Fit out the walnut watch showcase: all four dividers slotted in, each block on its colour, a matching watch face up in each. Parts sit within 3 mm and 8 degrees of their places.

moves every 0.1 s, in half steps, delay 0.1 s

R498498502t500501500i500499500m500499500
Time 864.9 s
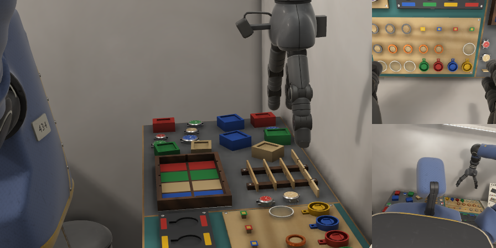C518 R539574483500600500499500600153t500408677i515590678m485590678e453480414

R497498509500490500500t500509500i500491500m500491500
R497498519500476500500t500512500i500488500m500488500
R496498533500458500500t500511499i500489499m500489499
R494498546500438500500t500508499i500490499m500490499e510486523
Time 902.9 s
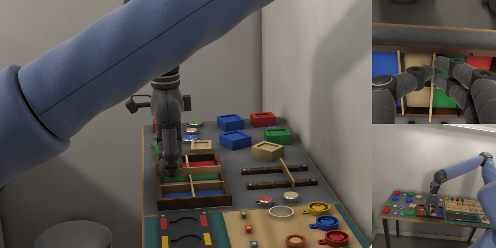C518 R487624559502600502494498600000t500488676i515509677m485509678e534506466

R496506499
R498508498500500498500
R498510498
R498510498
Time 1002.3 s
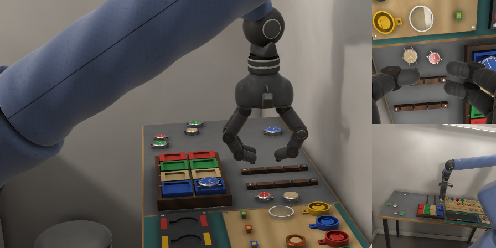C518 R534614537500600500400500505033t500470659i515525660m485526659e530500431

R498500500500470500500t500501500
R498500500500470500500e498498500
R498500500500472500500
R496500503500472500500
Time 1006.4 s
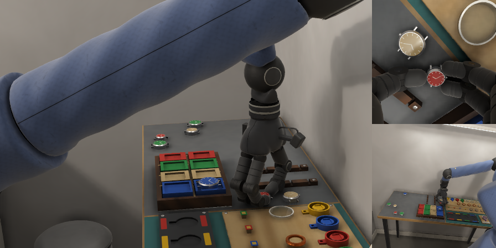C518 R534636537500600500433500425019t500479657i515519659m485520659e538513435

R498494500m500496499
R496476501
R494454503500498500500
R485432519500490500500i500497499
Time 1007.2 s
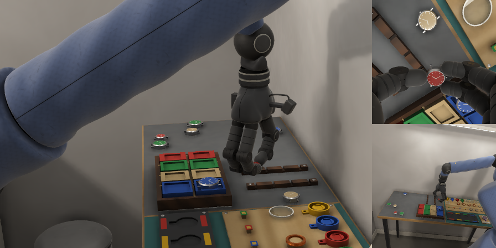C518 R528620545500600500444500417018t500479658i515519659m485520660e533503441

R431496595500456502500e487484600
R429498596500456502500e485488602
R431500593502458500500e481492601
R438504586502462500500e481496589
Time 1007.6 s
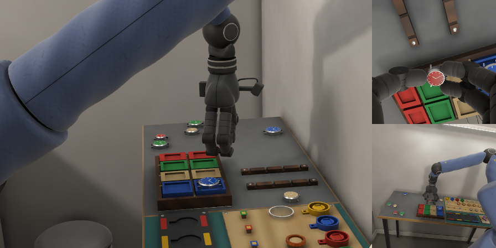C518 R514619566500600499475499403018t500479658i515519659m485520660e529497465

R451510569502468500500e484502574
R470520540502480502500
R488526514
R498516500
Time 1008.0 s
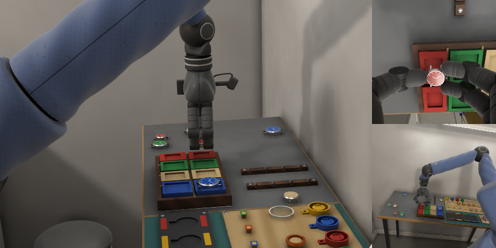C518 R504622581500600499498499400018t500479658i515519659m485520660e525497481

hold
hold
hold
R498498500
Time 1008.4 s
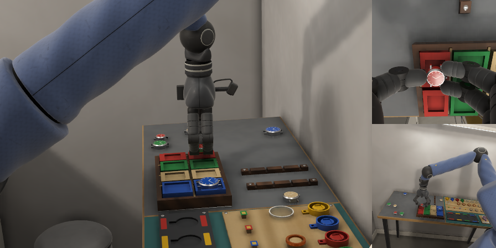C518 R503625582500600500498500400018t500479658i515519659m485520660e526498482

R498502500500498500500
R498506500500496500500
R498508500
R498506500
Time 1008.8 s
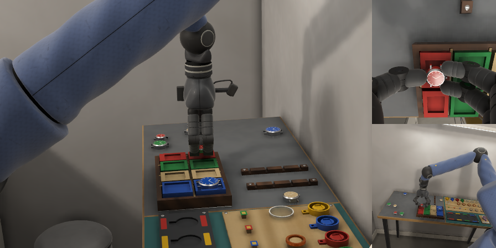C518 R503626582500600500500500400018t500479658i515519659m485520660e527499482

R498502500t500502499i500499500m500498499
R498500500t500501500i500499500m500499500
Rt500498500i500502500m500502500
Rt500497500i500503500m500503500
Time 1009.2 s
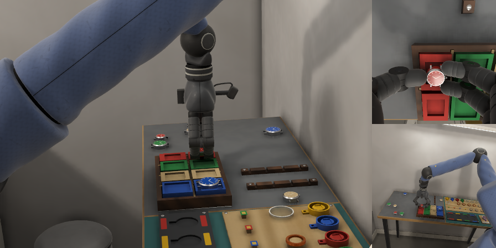C518 R504627582500600500500500400019t500479658i515519659m485520660e527500482

hold
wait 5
Rt500502500
Rt500503500i500499500m500499500
hold
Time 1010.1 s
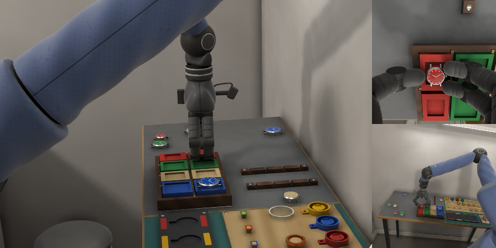C518 R504627582500600500500500400024t500476658i515522659m485523660e527500482

hold
hold
Rm500499500
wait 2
Rt500501500
Ri500499500
R500498502
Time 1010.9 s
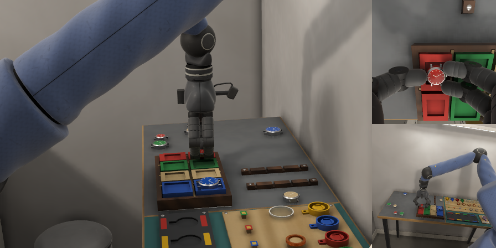C518 R504627582500600500500500400020t500479658i515521659m485522660e527500482

hold
Rt500499500i500501500
Rt500497500i500502500m500501500
Rt500496500i500503500m500502500
hold
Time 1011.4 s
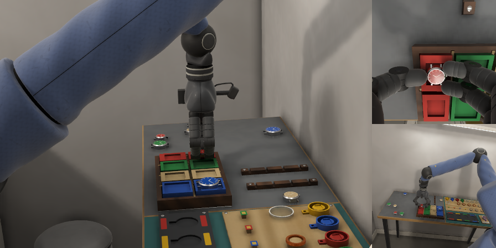C518 R504627582500600500500500400021t500479658i515521659m485522660e527500483

Ri500501501
Ri500501501
Rm500501501
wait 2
R495480505500498498500
R488466514500492498500t500496500i500505500m500504500
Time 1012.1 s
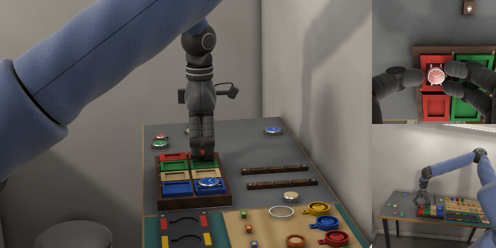C518 R504627582500600500500500400025t500476658i515523660m485524660e527500483

R467470542500478500500t500488502i500512500m500511500e474480539
R445484570500466500500i500510500e464486573
R434492589500458500500t500493501e457492593
R431496591500456500500e454496595
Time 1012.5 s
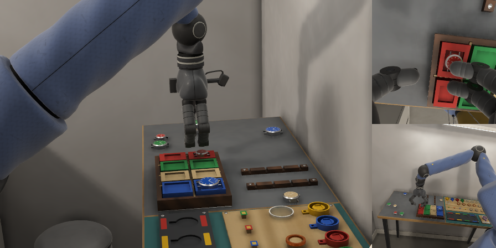C518 R496622593500600500519500402046t500465660i515533660m485533660e518495497

R431502591500454500500t500499499e451500594
R434510587502456500500t500500499e453506589
R444522575502464500500e461514580
R455532559502472500500e473522566
